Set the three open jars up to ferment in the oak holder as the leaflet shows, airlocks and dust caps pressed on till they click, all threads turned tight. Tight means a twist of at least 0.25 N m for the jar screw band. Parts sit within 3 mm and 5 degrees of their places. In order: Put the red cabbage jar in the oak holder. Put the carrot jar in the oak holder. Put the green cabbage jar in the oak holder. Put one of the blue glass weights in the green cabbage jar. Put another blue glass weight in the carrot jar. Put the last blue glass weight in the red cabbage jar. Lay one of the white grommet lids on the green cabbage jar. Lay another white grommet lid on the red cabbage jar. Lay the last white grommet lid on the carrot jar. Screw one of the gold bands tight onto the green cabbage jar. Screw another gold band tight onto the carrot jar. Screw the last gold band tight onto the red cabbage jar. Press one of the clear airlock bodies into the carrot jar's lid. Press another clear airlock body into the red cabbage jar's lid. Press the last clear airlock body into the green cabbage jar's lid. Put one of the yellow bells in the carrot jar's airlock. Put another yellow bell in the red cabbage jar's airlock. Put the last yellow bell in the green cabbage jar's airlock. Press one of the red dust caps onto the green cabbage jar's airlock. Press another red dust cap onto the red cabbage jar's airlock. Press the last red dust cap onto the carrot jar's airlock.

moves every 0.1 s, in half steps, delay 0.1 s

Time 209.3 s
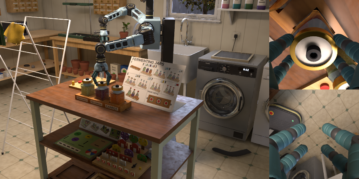C520 R428615870500600500467500594022t519481631i519519631m481519631r481481631e491539910 L449638653500600500402500479054t519534631i519464631m481462631r481537631e521568674

L500502503500628500500
L500502503500628500500
L500502503500628500500
L501500504500628500500e500506500
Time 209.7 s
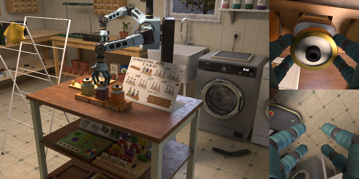C520 R428615870500600500467500594022t519481631i519519631m481519631r481481631e491539910 L449638653500600500416500554054t519534631i519464631m481462631r481537631e521567674

L501500504501628501500
L503502503501628501500
L503502503500628500500
L503500503500628500500
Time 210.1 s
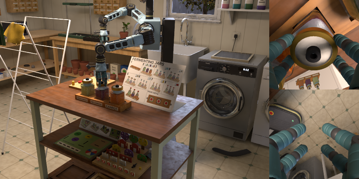C520 R428615870500600500467500594022t519481631i519519631m481519631r481481631e491539910 L449638653500600500479500598054t519534631i519464631m481462631r481537631e521568674

L503500503500628500500
L503502503500624500500
L504500501500606500500
L504500501500580500500t500494499i500510499m500510499r500490499
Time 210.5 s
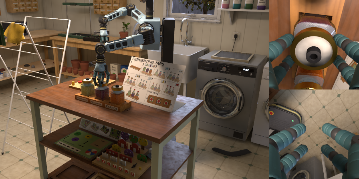C520 R428615870500600500467500594022t519481631i519519631m481519631r481481631e491539910 L449638654500600500554500584054t519534631i519464631m481462631r481537631e521568674

L504500501500548500500t500498500i500503500m500504500r500497500
Lt500501500i500499500m500499500r500501500
Lt500503500i500497500m500497500r500503500
Lt500505500i500495500m500495500r500505500
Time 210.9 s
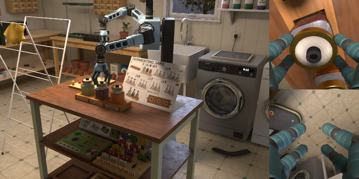C520 R428615870500600500467500594022t519481631i519519631m481519631r481481631e491539910 L449638654500600500581500559056t519535631i519463631m481461631r481538631e522567674

Lt500512500i500490500m500490500r500510500
Lt500509500i500491500m500493500r500506500
L501498501i500495500m500497500
L501498501500496500500i500499500
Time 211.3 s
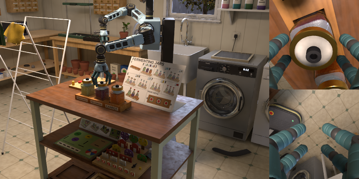C520 R428615870500600500467500594022t519481631i519519631m481519631r481481631e491539910 L449638654500600500581500559074t519545631i519455631m481453631r481546631e522567674

L503498500500474500500t499500500m500501500
L501496499500446500500
Re497500500 L501496499500414500500e497508500
L503496500500392500500
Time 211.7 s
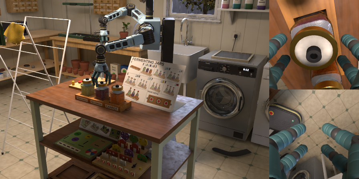C520 R428615870500600500467500594022t519481631i519519631m481519631r481481631e491539910 L449638653500600500572500569077t519546631i519453631m481453631r481546631e521567674

L501498501500378500500
L504500501499374499500
L501498501499374499500
L501498501500374500500
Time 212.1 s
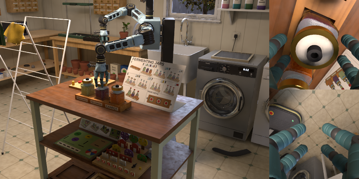C520 R428615870500600500467500594022t519481631i519519631m481519631r481481631e491539910 L449638653500600500510499600077t518546631i519453631m481453631r481546631e521568674

L503498503500374500500
L503498503500372500500
L503498503500372500500
L501498501500374500500
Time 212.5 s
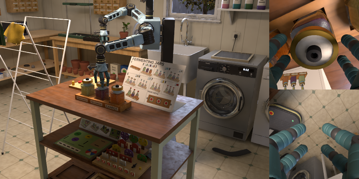C520 R428615870500600500467500594022t519481631i519519631m481519631r481481631e491539910 L449638653500600501437500578077t518546631i519453631m481454631r481546631e521568674

Re497500500 L501496501500374500500e500506500
L503498503499374499500
L501498501499374499500
L503500503499374499500
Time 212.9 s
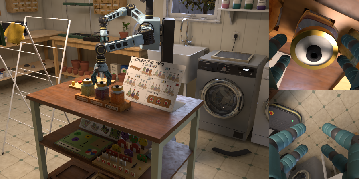C520 R428615870500600500467500594022t519481631i519519631m481519631r481481631e491539910 L449638653500600501401500510077t518546631i519453631m481454631r481546631e522568674

L501498501500374500500
L503498503500376500500
L501498501500394500500
L501498501500418500500t500494500i500505500m500506500r500495500
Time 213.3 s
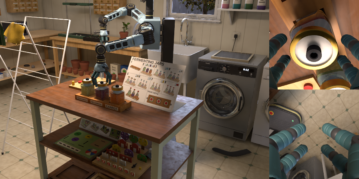C520 R428615870500600500467500594022t519481631i519519631m481519631r481481631e491539910 L449638653500600500422500438077t518546631i519453631m481454631r481546631e522568674

L501498501500452500500
Lt500494500i500505500m500506500r500495500
Lt500494500i500505500m500505500r500495500
Lt500495500i500505500m500505500r500495500
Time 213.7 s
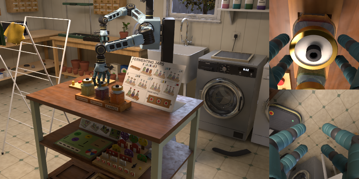C520 R428615870500600500467500594022t519481631i519519631m481519631r481481631e491539910 L449638653500600500450500413067t518541631i519458631m481459631r481542631e521567674

Lt500495500i500505500m500505500r500495500
Lt500500501i500505500m500501500r500495500
Li500499500r500495500
Lt500497500i500504500m500505500r500496500
Lt500492499i500509499m500510499r500491499
Lt500489498i500516498m500516498r500485498
hold
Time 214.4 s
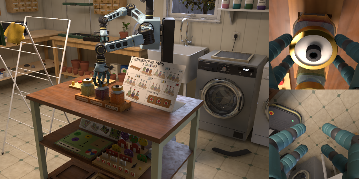C520 R428615870500600500467500594022t519481631i519519631m481519631r481481631e491539910 L449638653500600500450500413057t518535631i519462631m481462631r481536631e521567674

L503498503500504500500t500491499
L503498503500524500500t500492499
L503500503499552501500
L503500503499582501500
L503500503499604501500e500506500
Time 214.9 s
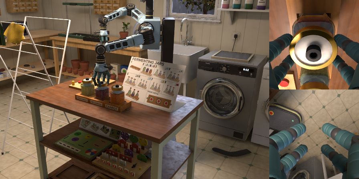C520 R428615870500600500467500594022t519481631i519519631m481519631r481481631e491539910 L449638653500600500439500421057t519535631i519462631m481463631r481536631e521567674

Re499494496 L503500503500616500500
L504500501500622500500e497506500
L503500500500622500500
L503500500499622501500
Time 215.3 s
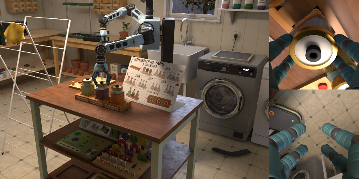C520 R428615870500600500467500594022t519481631i519519631m481519631r481481631e491539910 L449639653500600501403500476057t519535631i519462631m481463631r481536631e521568674

L503500500499622501500
L503500500499622501500
L503500500500622500500
L503500500500620500500
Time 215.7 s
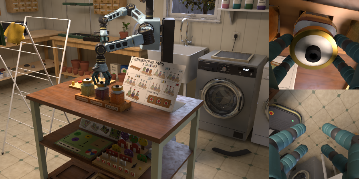C520 R428615871500600500467500594022t519481631i519519631m481519631r481481631e491539910 L449639653500600500413500549057t519535631i519462631m481463631r481536631e521568674

L503498500500620500500
L503498500501622501500
L503498500501622501500
Re497500500 L503498500501622501500e500506500
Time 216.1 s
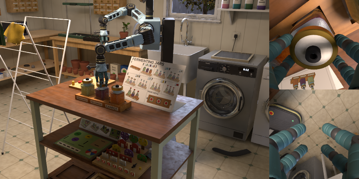C520 R428615870500600500467500594022t519481631i519519631m481519631r481481631e491539910 L449639653501600500469500595057t519535631i519463631m481463631r481536631e521568674

L503498500499620501500
L501498499499618501500
L503498500500600500500
L503498500500578500500
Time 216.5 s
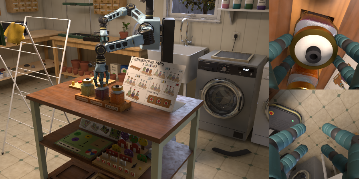C520 R428615870500600500467500594022t519481631i519519631m481519631r481481631e491539910 L449639653500600500542500591057t519535631i519462631m481464631r481536631e521568674

L503498500500548500500
hold
L503498500i501512499
hold
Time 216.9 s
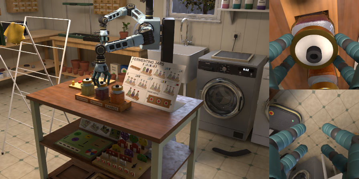C520 R428615870500600500467500594022t519481631i519519631m481519631r481481631e491539910 L449639653500600500570500571056t520536631i519463631m481464631r481536631e521568674

L503498500500504500500
hold
Li501513498m501513498r501486498
Lt499493499i501510499m501509499r501489498
L501500501t500498500i500503500m500503500r500496500
Lt500501500i500499500m500499500r500501500
Lt500503500i500497500m500497500r500503500
L503494500t500505500i500495500m500495500r500505500
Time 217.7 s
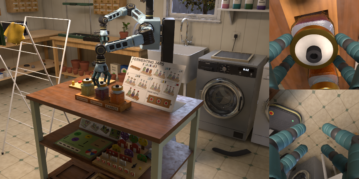C520 R428615870500600500467500594022t519481631i519519631m481519631r481481631e491539910 L449639653500600500571500571059t520537631i519462631m481462631r481538631e521568674

L503482500t499510500i500490500m500490500r500510500
L503466503t499508500i500493500m500492500r500507500
L501448510t499504500i500496500m500496500
L501438524m500499500
